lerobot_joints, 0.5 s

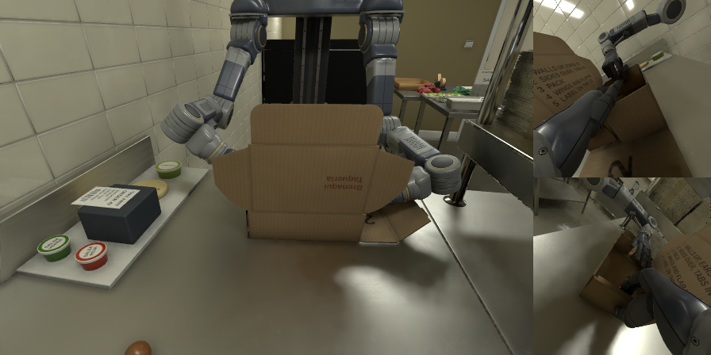R joints 14 50 -25 50 64 -95 -86, 556 -97 52, -1 14 -99, -11 98 14, 14, tips 15 34 123, 23 62 124, 6 62 124, -10 42 58, -21 40 55. L joints 13 32 2 54 67 -92 -87, 531 114 14, 2 -52 -85, -27 82 -51, 27, tips 54 -105 74, 26 -141 100, 4 -153 102, -17 -145 98, -40 -123 86. Torso joints 689. Base. Camera 1102 37 404, -87 -16 -46, -18 98 0
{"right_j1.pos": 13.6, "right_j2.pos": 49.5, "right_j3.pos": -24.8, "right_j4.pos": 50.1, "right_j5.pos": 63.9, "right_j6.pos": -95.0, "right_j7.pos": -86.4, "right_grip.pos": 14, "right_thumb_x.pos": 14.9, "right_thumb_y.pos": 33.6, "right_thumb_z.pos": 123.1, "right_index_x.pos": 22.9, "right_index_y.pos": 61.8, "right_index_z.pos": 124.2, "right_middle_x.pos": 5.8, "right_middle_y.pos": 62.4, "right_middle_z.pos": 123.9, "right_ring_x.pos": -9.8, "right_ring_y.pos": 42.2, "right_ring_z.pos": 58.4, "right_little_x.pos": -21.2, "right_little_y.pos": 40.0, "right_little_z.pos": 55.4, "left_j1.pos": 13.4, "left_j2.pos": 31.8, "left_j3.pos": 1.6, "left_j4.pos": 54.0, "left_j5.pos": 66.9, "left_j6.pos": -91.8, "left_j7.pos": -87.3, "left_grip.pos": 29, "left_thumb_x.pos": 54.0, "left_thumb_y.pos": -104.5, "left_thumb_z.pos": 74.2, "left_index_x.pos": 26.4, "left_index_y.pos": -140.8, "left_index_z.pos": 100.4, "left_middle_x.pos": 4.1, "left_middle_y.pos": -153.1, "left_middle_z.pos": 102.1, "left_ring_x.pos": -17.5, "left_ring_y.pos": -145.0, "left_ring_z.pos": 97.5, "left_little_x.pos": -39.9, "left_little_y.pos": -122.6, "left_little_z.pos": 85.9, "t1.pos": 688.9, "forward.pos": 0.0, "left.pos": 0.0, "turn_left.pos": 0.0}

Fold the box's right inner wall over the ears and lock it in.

{"right_j1.pos": 13.6, "right_j2.pos": 49.6, "right_j3.pos": -24.7, "right_j4.pos": 50.1, "right_j5.pos": 64.0, "right_j6.pos": -95.2, "right_j7.pos": -85.8, "right_grip.pos": 17, "right_thumb_x.pos": 16.0, "right_thumb_y.pos": 33.4, "right_thumb_z.pos": 123.2, "right_index_x.pos": 23.9, "right_index_y.pos": 64.0, "right_index_z.pos": 125.3, "right_middle_x.pos": 5.9, "right_middle_y.pos": 65.9, "right_middle_z.pos": 124.4, "right_ring_x.pos": -9.9, "right_ring_y.pos": 42.0, "right_ring_z.pos": 59.0, "right_little_x.pos": -21.6, "right_little_y.pos": 40.3, "right_little_z.pos": 54.5, "left_j1.pos": 13.3, "left_j2.pos": 31.6, "left_j3.pos": 1.6, "left_j4.pos": 53.4, "left_j5.pos": 67.0, "left_j6.pos": -91.8, "left_j7.pos": -87.4, "left_grip.pos": 29, "left_thumb_x.pos": 57.2, "left_thumb_y.pos": -103.7, "left_thumb_z.pos": 74.2, "left_index_x.pos": 27.0, "left_index_y.pos": -143.3, "left_index_z.pos": 97.1, "left_middle_x.pos": 4.1, "left_middle_y.pos": -153.2, "left_middle_z.pos": 102.0, "left_ring_x.pos": -17.3, "left_ring_y.pos": -144.9, "left_ring_z.pos": 97.6, "left_little_x.pos": -39.5, "left_little_y.pos": -123.1, "left_little_z.pos": 85.0, "t1.pos": 689.2, "forward.pos": 0.0, "left.pos": 0.0, "turn_left.pos": 0.0}
